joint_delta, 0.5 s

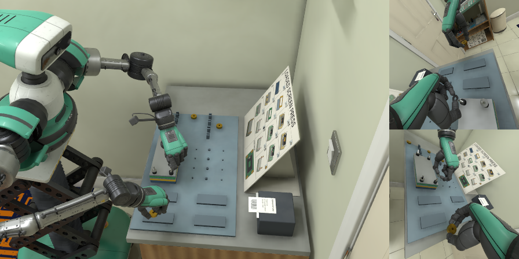R joints 98 85 -94 123 93 -50 -10, 461 -248 112, -1 0 -100, 70 71 -1, 18, tips 15 29 124, 24 63 125, 6 62 125, -10 42 56, -22 41 51. L joints 76 34 -72 109 65 -64 12, 484 -35 94, 1 0 -100, -50 87 0, 5, tips 17 -32 107, 19 -60 108, 7 -44 67, -10 -41 60, -22 -40 54. Torso joints 220. Base. Camera 681 -966 1080, -9 75 -66, 99 10 -2

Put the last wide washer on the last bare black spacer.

R500500500500500500500485t500512497i499495498m500495498r500500500l500501500 L487502493497488513497496t500498499i500504499m500501500r500500500l501501500 B500500500
